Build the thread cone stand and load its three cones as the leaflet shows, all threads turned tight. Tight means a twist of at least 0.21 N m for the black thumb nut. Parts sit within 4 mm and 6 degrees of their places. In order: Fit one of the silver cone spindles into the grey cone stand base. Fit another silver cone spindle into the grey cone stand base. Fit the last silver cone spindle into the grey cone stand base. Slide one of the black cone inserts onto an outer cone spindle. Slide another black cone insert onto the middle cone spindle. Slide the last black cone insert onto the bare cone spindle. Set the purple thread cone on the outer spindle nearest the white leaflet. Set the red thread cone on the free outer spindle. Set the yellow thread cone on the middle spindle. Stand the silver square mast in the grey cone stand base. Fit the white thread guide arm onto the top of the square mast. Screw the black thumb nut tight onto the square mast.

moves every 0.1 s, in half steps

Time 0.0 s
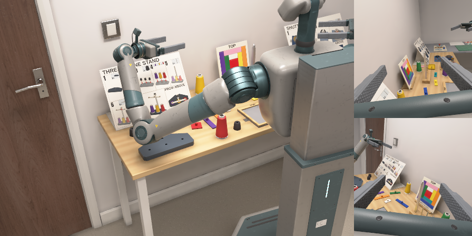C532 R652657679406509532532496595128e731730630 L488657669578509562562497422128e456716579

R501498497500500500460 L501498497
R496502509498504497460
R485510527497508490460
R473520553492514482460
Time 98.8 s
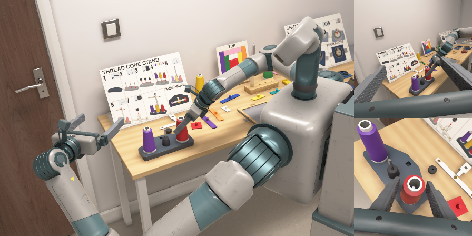C532 R486736611444579522536500593062e594672644 L431657511532509594595497468128e453716419

R531458489e518472508
R548432484e529458511
R562416483e536444511
R563416496500504500500
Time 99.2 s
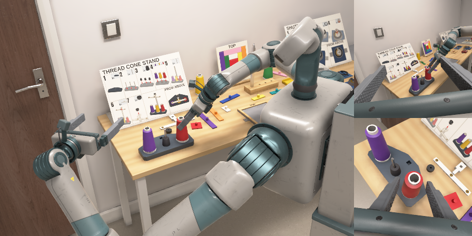C532 R492728609443579522536500593062e597667645 L431657511532509594595497468128e453717419

R559428522500508500500
R548446560500512500500
R541462596500516500500
R535474625500520500500e580482507
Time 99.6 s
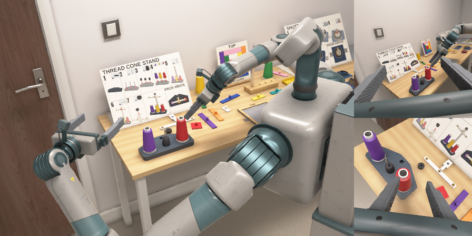C532 R500718615444579525541500591062e607662647 L431657511532509594595497468128e453717419

R533480642501524502500e578484504
R535482649501526502500
R534482651501526502500
R537486652501526502500
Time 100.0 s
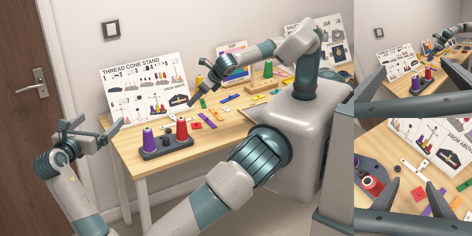C532 R504716637448579532552500586062e619659647 L431656511532509594595497468128e453717419

R535490653501526502516
R535496653501526502500e540500498
R535502653502526503500e533498497
R537506652504526502500
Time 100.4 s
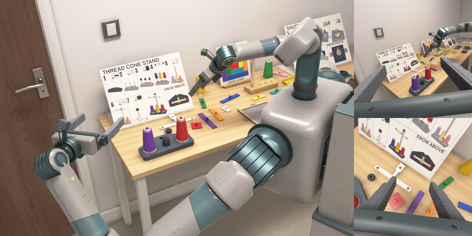C532 R509715660452579539563500578078e626659647 L431656511532509594595497468128e453717419

R537510652504526502500
R536516650503526501500
R536520650503526501500
R535526649503526501500
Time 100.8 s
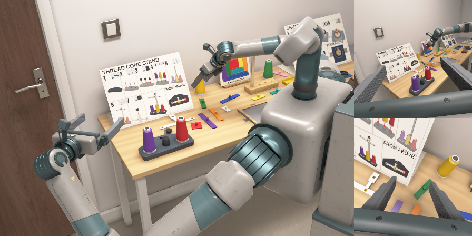C532 R514717684457578545573500569078e628661646 L431656511532509594595497468128e453716419

R535528649504526502500e480512502
R534528644504526502500
R532526636504524502500
R527522616503520501500
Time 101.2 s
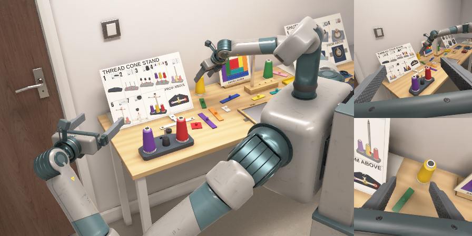C532 R519722706463577551581500558078e626662647 L431656511532510594595497468128e453716419

R522518591503516501500
R514510557
R508504530501506502500
hold
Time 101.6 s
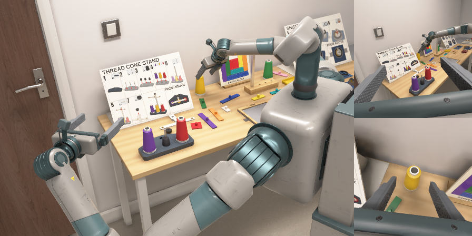C532 R522724718466577554585500553078e623664647 L431657511532510594595497468128e453716419

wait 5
R501498497
hold
hold
R490516510
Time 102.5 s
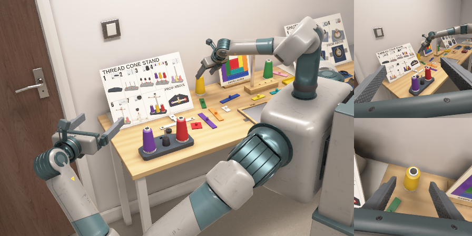C532 R522725718466577554585500552078e623664647 L431656511532510594595497468128e453716419

R478536526502500499500
R469564546
R462578559
R465576555
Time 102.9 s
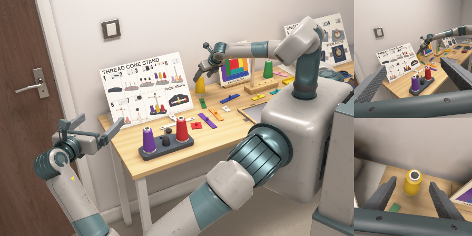C532 R518732724467577555585500552078e615668647 L431657511532510594595497468128e453716419

R473564545
R484540528
hold
R499504505
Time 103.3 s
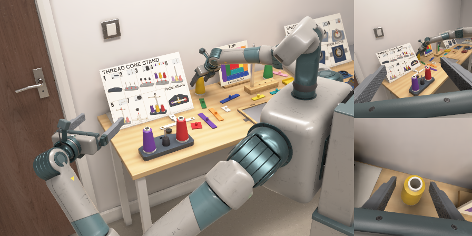C532 R514741730467577555585500552078e607672646 L431657511532510594595497468128e453716419

R501500502501500502460
R502498499500500500460
R502498499500500500460
R501498497500500500490
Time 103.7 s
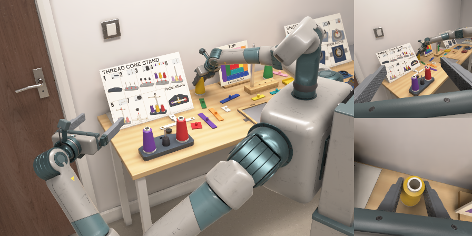C532 R514741730467577555585500552046e606673646 L431657511532510594595497468128e453716419

R501498497500500500490
R501498497500500500490
hold
hold
R502498499
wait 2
R502474499e494484501
R501450495
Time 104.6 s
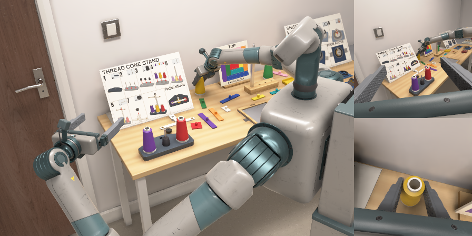C532 R514740730467577555585500552046e606672646 L431656511532510594595497468128e453716419

R502428480500496500500
R502416460500492500500
R503410434500486500500
R502404411500480500500
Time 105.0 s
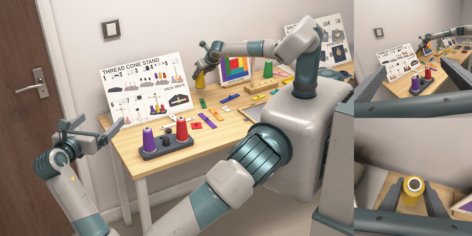C532 R514729726465577554584500555046e611666647 L431657511532509594595497468128e453716419

R504402394500476500500
R503402385500474500500
R502404379498474501500
R497408375498474501500e551460496 Le498500501
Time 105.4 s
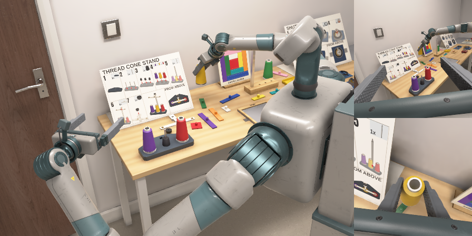C532 R514713707458576549575499566046e623661647 L431656511532509594595497468128e453716419

R490414370498472501500
R484424364499472498500
R474436358499470498500
R468446357499470498500
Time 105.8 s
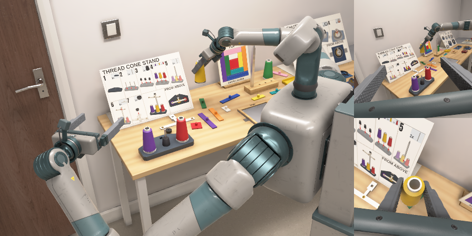C532 R511702687451576542565499576046e629655646 L431656511532509594595497468128e453716418

R460458354498468501500
R454470351498468501500e478484501
R448480353498470501500e467488503
R443490353500470500500e451488503
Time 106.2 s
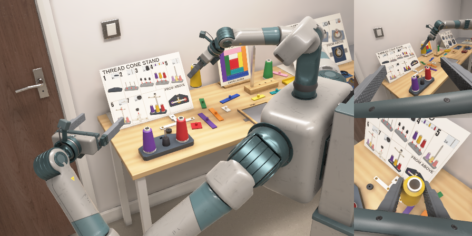C532 R505698668445576535553500585046e627653646 L431656511532509594595497468128e453716418

R441494354499470498500e442492503
R440498352500470500500e439492503
R441498354498470501500
R441498354498470501500
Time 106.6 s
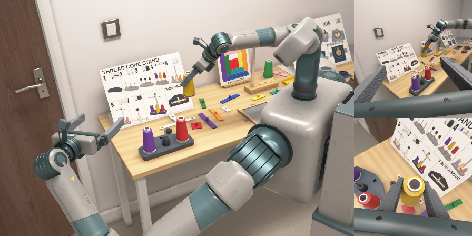C532 R495697643440576525538499593046e619652647 L431657511532509594595497468128e453716418

R441498354498470501500
R441500354500470500500
R442502356500468500500e410496492
R445506356500466500500e411494489
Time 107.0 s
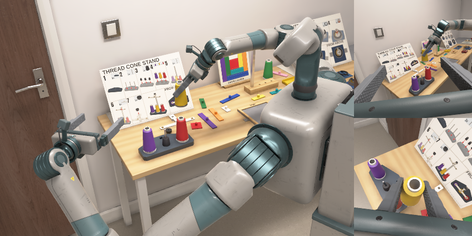C532 R485698621437577515523499597046e606652646 L431657511532509594595497468128e453716418

R448512366500464500500
R456522380498462501500
R468528412498466501500
R483530445498470501500
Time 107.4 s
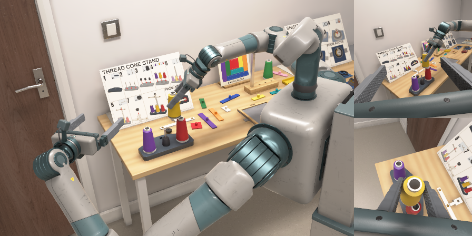C532 R479701604436577504506499600046e595652645 L431657511532509594595497468128e453716418

R493522472
hold
hold
hold
hold
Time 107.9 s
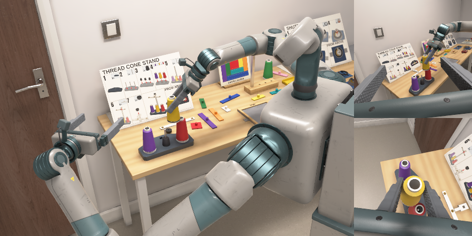C532 R478704601436577498498500600046e594655645 L431657511532509594595497468128e453716418

hold
hold
R505498501
hold
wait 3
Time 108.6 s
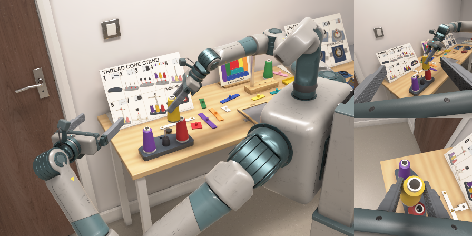C532 R478704601436577498498500600046e595655645 L431657511532509594595497468128e453716418

R484510500
R467524498
R448540498
R443552498e445526488
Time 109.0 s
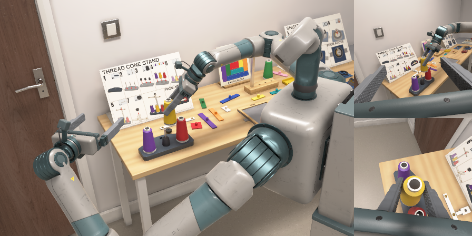C532 R473708601436577498497500600046e591657644 L431657511532509594595497468128e453716418

R455564498
R474572499
R490582499
R497586499
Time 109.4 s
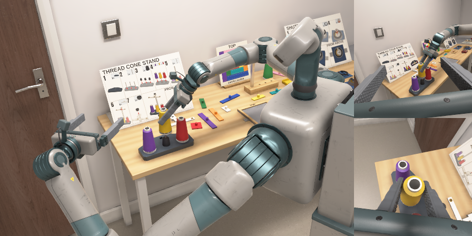C532 R468719601436577498498500600046e586662643 L431657511532509594595497468128e453716418

R500584500
R503576501
R504564500e497538495
R504556500
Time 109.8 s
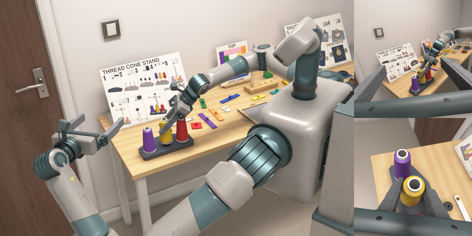C532 R468730601436577498498500600046e586671642 L431657511532509594595497468128e453716418

R504538500
hold
hold
hold
hold
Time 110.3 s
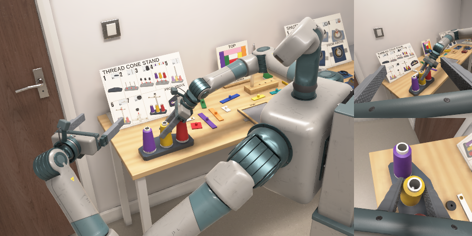C532 R468735601436576498498500600046e586673642 L431657511532509594595497468128e453716418

R502500499500500500516
hold
hold
hold
R512488500
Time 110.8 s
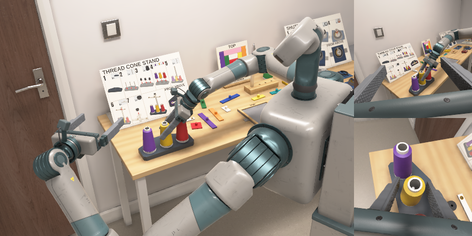C532 R468735601436577498498500600062e586673642 L431657511532509594595497468128e453716418

R528470500
R549442502
R570416501e560450521
R582398494500504500483e562440520
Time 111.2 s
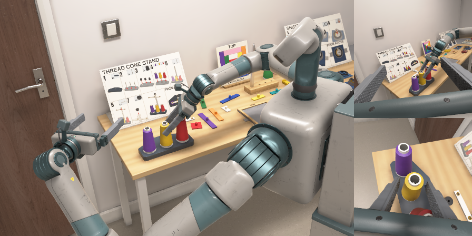C532 R473729601435576499498500600062e591670644 L431657511532509594595497468128e453716418

R587390482500508500500e552438514
R582398474500514500500e538440510
R575410478500520500500
R580428498500524500500
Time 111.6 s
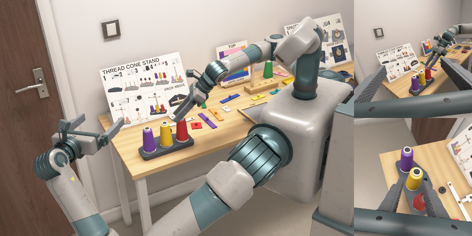C532 R485713598435576503504500600045e598661646 L431657511532509594595497468128e453717418

R590444529500528500500
R604458560500528500500
R614472587500530500500e627486508
R616482602500528500500e642492502
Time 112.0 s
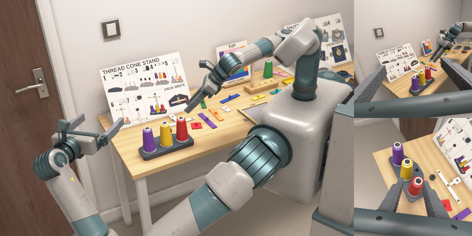C532 R497706603436576511516500599045e611657647 L431657511533509594595497468128e453717418

R615490612500528500500e646494492
R611496614500526500500e649498486
R611498616500526500500
R611498616500526500500
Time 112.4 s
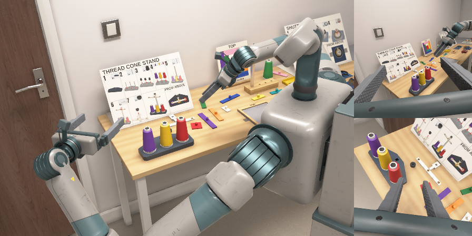C532 R515705620438576520530500595045e635656646 L431657511533509594595497468128e453717419

R613498617500526500500
R613498617500526500500
R612498618500526500500
R611498616500526500500
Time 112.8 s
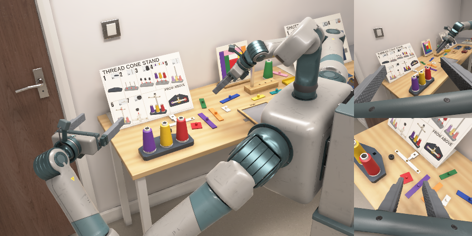C532 R534704640441576529545500590045e656658639 L431656511532509594595497468128e453716418

R611498616502526499500
R612498615502526499500
R612498615503526501500
R613498617501526502500
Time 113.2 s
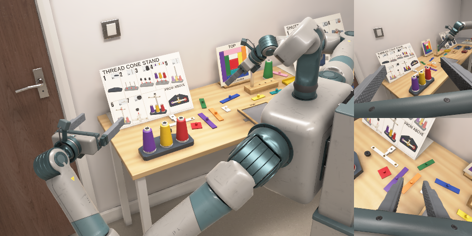C532 R548704656445576536555500584045e672658632 L431656511532509594595497468128e453716419

R613498617501528502500
R613496617500528500500
R612496615502528499500
R612496615502526499500
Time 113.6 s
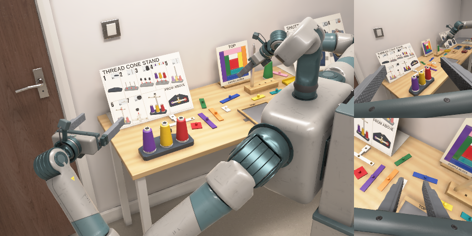C532 R567704676451575544567501574045e682658624 L431656511532510594595497468128e453716419

R612498615502526499500
R610498619503528501500e526504478 Le499498503
R605496622503530501500e514506488
R590496624503534501500
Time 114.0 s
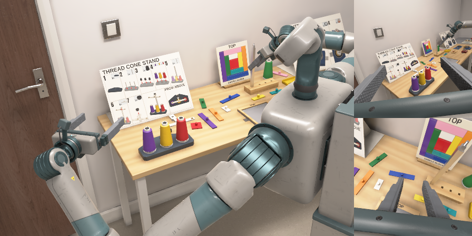C532 R584704694458575551577500564045e687658620 L431656511532510594595497468128e453716419

R567498625502536499500
R537498613502536499500
R505496594502532499500
R488496564503524501500
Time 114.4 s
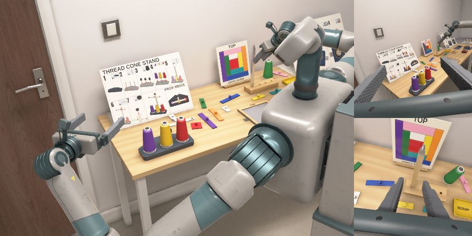C532 R592704712468575558587500549045e683658624 L431656511532510594595497468128e453716419

R484496537503516501500
hold
R498496504
hold
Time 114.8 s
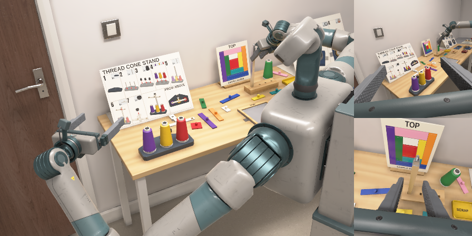C532 R590704717471574560590500543045e679658627 L431656511532510594595497468128e453716419

hold
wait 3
R498498497
hold
hold
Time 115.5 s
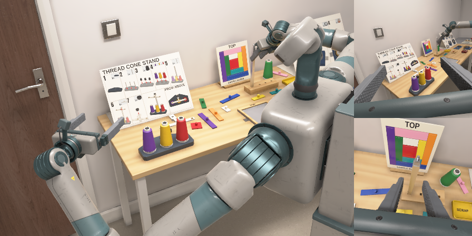C532 R590704717471574560590500543045e678658627 L431656511532510594595497468128e453716419

hold
hold
R495510507
R490524519
R484542532
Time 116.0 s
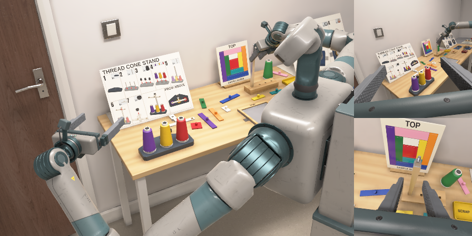C532 R589706719472574560590500543045e677658628 L431656511532510594595497468128e453716419

R481552539
R482548538500500500500
R486540531
R490524519
